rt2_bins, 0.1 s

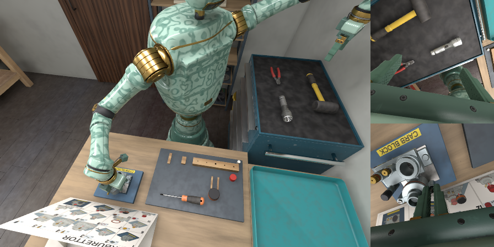R 188 -573 108, 0 0 -100, 88 48 0, 8. L 458 361 477, 0 0 -100, 0 -100 0, 110. Base. Camera 554 -514 867, -45 39 -80, 66 75 0

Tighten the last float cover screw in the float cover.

0 128 128 128 128 128 88 255 128 128 128 128 128 128 0 128 128 128
